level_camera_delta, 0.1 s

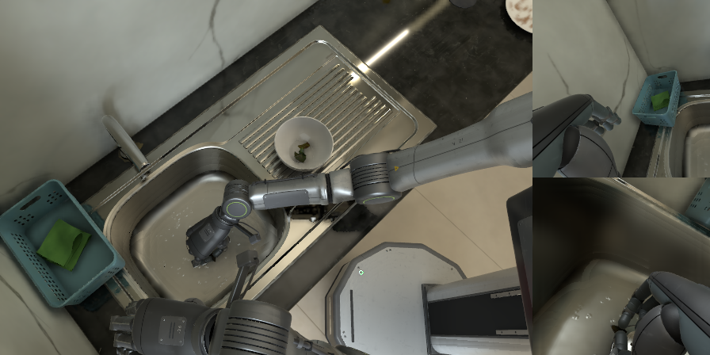R -111 1168 194, 4 99 -14, -84 -5 -55, 0, tips 21 41 128, 22 64 130, 8 53 77, -12 51 68, -26 49 62. L -124 702 21, -9 100 3, 99 9 -5, 114, tips 18 13 147, 25 -124 148, 5 -124 149, -15 -125 145, -33 -123 122. Camera 1201, 3 94 35, 100 -4 0

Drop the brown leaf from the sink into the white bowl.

R503487495500500500500t500503498i500496498m500500500r500500500l501500500 L500500500
